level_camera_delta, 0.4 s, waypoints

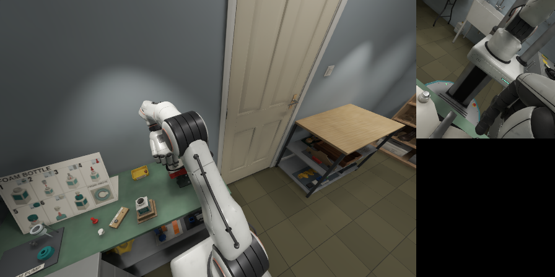R -188 607 510, 3 100 -6, 50 -7 -86, 2, tips 16 49 174, 29 82 177, 9 64 89, -14 61 79, -31 59 72. Base. Camera 835, 0 65 76, 100 0 0

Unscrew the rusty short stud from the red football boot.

R500493501500500500518t504488502i495513500m499499512r500497507l501497506
